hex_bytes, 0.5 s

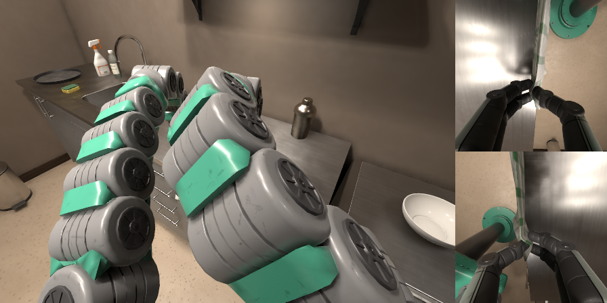R 40 523 465, 0 100 -1, 58 0 82, 0, tips 0 -10 144, 12 3 146, -12 3 146. L -175 522 614, 0 100 0, -57 0 -82, 0, tips 0 10 144, 12 -5 147, -12 -3 146. Camera 593, 0 63 78, 100 0 0

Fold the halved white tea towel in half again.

808D7E92A80E8077F4FEC8008008008008008008008008007FB28392DA487137FEFFF800800800800800800800800800
